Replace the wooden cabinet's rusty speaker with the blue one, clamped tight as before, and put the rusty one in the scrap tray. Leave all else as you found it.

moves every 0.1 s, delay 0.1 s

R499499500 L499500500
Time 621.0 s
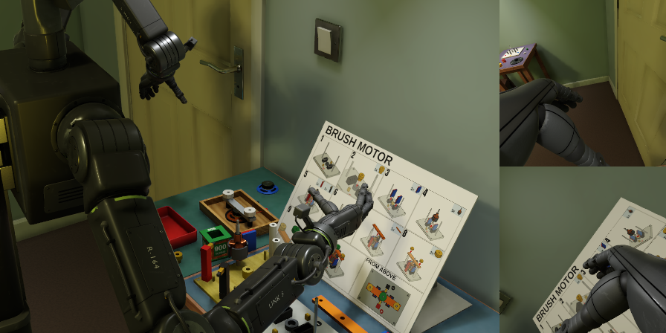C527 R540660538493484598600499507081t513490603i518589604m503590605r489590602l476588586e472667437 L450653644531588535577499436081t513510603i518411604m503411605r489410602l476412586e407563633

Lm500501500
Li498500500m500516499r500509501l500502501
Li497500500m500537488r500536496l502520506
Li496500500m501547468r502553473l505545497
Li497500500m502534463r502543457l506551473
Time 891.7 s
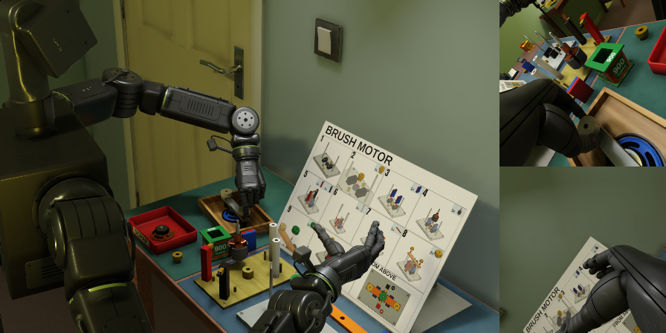C527 R540659505498484599600499502081t513490603i518589604m503590605r489590602l476588586e470681406 L496708604500600500484500599012t515478604i513444605m505463553r491464547l482465543e425643623

L499499500500478500500t500502500i500498500e485494507
L498499500500462500500t500502500i500498500
L498499500500445500500t499505500i500494500m500500501r500500501l500500501
L498499500500436500500t498505500m500501505l501502502e462479513
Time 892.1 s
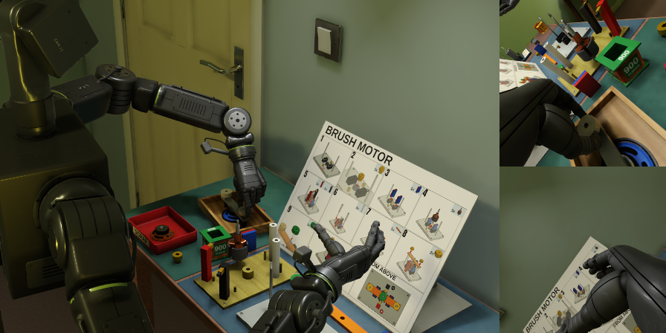C527 R540659505498484599600499502081t513490603i518589604m503590605r489590602l476588586e470681406 L496708604499600501459499591016t515480604i512441605m505463553r491465547l482465543e420642625

L499499499499436499500m500500505r500501505l500501504
L499498498499442498500m500500505r500501504l500501503
Re501501500 L499498497498447498500m500500505e487485503
L498498496498447498500t499500500r500500502l500500503
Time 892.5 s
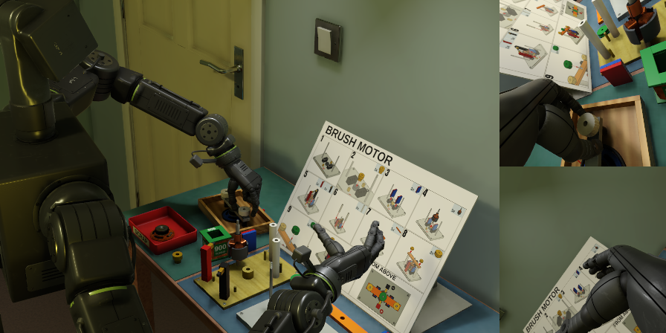C527 R540659505498484599600499502081t513490603i518589604m503590605r489590602l476588586e471682406 L496708604498600502410498544022t514484604i512437605m505463559r492466552l482467546e410635628

L499498497499445498500m500500503
L501498499500439498500r500500502
L502497501501433497500r500500502
L502497502501428497500l501500501
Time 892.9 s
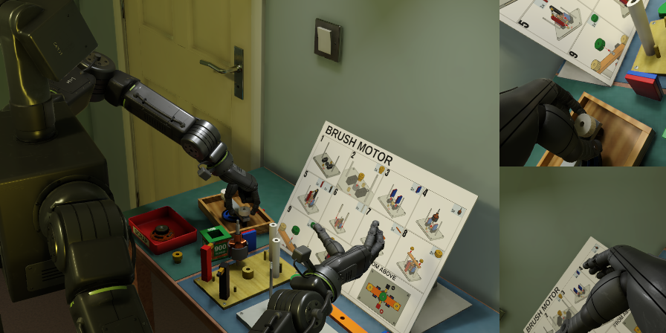C527 R540659505498484599600499502081t513490603i518589604m503590605r489590602l476588586e471682406 L495708603497600500400497494022t513485604i512437605m505463562r492466553l482467549e408635629

L502497501501425498500e545509487
L501499499501424499500r500500501e565485478
Re500498501 L500499498501425500500e581451464
L499498501503425501500e585436451
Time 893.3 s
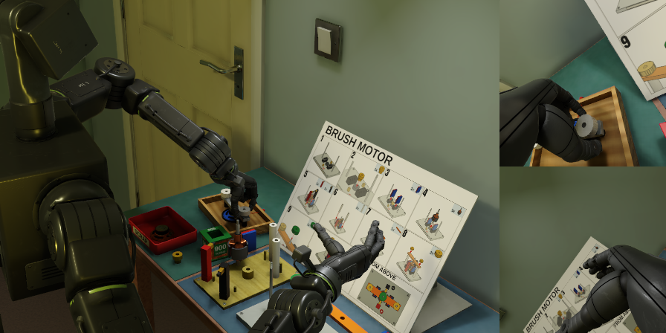C527 R540659505498484599600499502081t513490603i518589604m503590605r489590602l476588586e471681406 L495708603500600497443497418022t513484604i512437605m505463562r492466555l482467550e420638626

L499496504504424501500e578439442
L499494505504435501500e557457449
L499494503503457500500e535477465
hold
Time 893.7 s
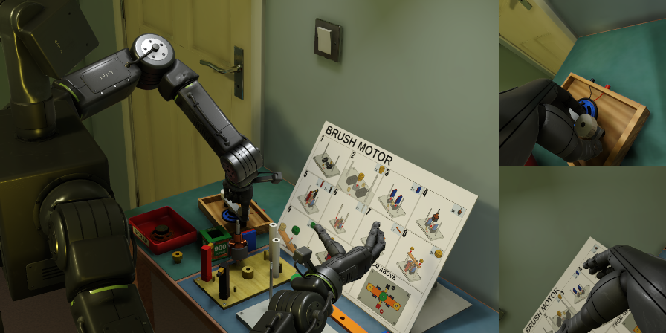C527 R540660505498484599600500502081t513490603i518589604m503590605r489590602l476588586e471681406 L495708603500600499516499401022t513484604i513436605m505463562r492466555l482467550e444621611

hold
hold
hold
Lt500497500i500503500
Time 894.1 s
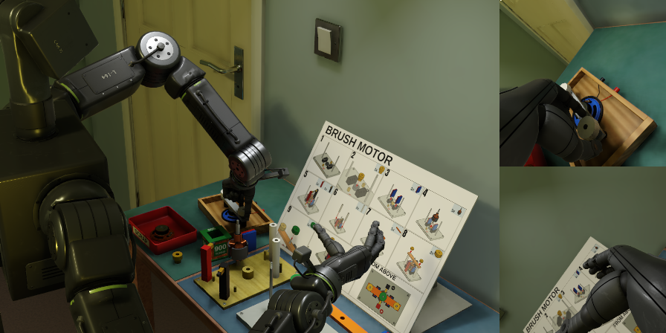C527 R540659505498484599600499502081t513490603i518589604m503590605r489590602l476588586e471681406 L495708604500600500527500404022t513484604i513436605m505463562r492466555l482467550e448618607

L498500501t500495500i500506500e502497497
L498500501500501500500e503493495
L498499501500502500500t500496500i500506500e503491494
L498499500500505500500t500496500i500505500e502493496
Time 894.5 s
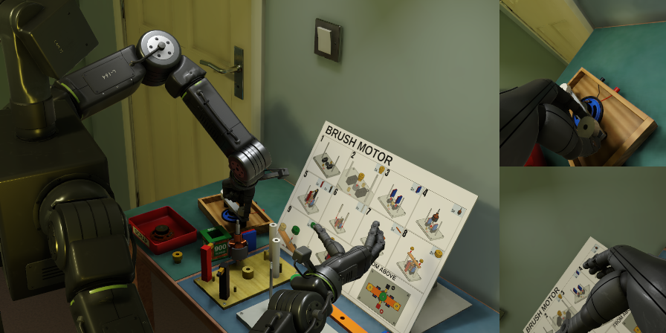C527 R540659505498484599600499502081t513490603i518589604m503590605r489590602l476588586e471681406 L495708604500600500527500404015t513480604i513442606m505463562r492466555l482467550e448617606

L499499500500510500500t500496500e499494499
L499500500500524500500t500496499i501505498
L499501500500540500500t500489497i502512496m500500498r500500498l500500498e483494514
L499501500500554500500t501483494i503519493m500500497e469502528
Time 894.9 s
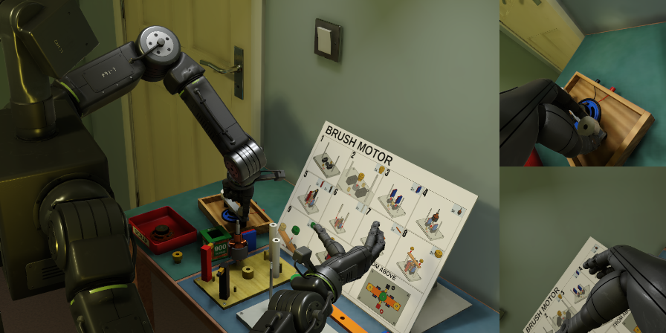C527 R540660505498484599600499502081t513490603i518589604m503590605r489590602l476588586e471681406 L495708604500600500511500401012t513478605i513444605m506463562r492466555l482467550e448615605

L499502499499562500500t501482494r500500497e454516541
L499501499499566500500t501481494i503518494m500500497l501500498e441530548
L499501499500568499500t501482495i503519494r500500498e431539548
L499501500500568499500m500500497r500500498l500500498e430543540
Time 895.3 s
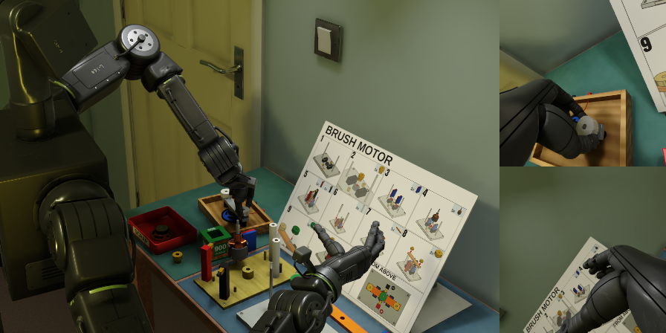C527 R540659505498484599600499502081t513490603i518589604m503590605r489590602l476588586e471681406 L495708604499600499455499411010t513477604i513445605m506463559r492466553l482467548e435617616

L499501500500568499500e435539530
L499501501500568499500t503484495m500500497r500500498l500500498e446527520
L499502501500567499500e464514511
L499501501499561498500t503485495i503518494m500500498r500500498l500499498e480506505
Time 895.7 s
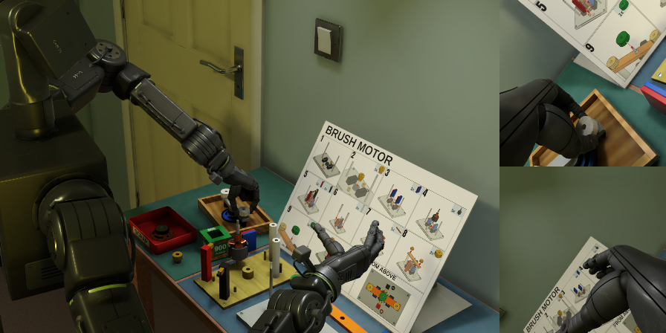C527 R540659505498484599600499502081t513490603i518589604m503590605r489590602l476588586e471681406 L495708603498600500406498466010t512477604i512445605m506463556r492467550l482467545e415629627

L500501501499553498500e492509502
L501501502499549498500t502486496i503517495m500499498r500499498e496518501
L501501501499548498500t502484495i503518494l500499499
L501501501499552499500
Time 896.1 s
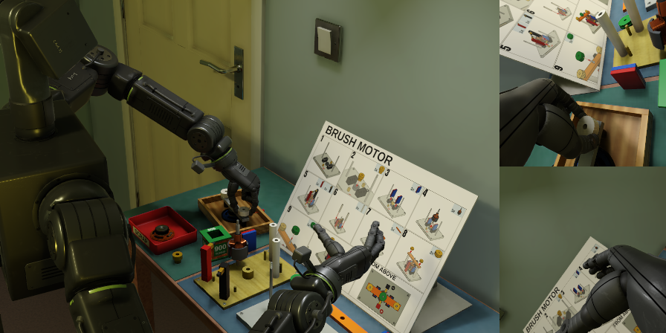C527 R540659505498484599600499502081t513490603i518589604m503590605r489590602l476588586e471681406 L495708604498600501404498528011t513477604i513445605m506463554r492466548l482466544e410631628

L501501500498558499500t500482494i503519493r500499499
L501501499498564500500
L501501499497567500500e544520484
L500501499497557500500r499499500
